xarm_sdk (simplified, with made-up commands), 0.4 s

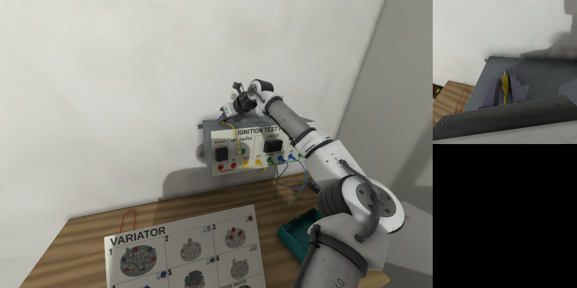R 892 -76 467, 67 46 -58, 57 -82 0, 24. Base. Camera 262 -6 633, 91 -6 -41, -7 -100 0
arm.set_servo_cartesian([891.7, -76.1, 467.0, 179.8, -54.4, 34.9])
arm.set_gripper_position(182)
base.move(0.0, 0.0, 0.0)

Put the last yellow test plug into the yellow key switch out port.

arm.set_servo_cartesian([891.9, -76.0, 462.1, 179.4, -54.4, 35.2])
base.move(-0.2, 0.0, 0.0)
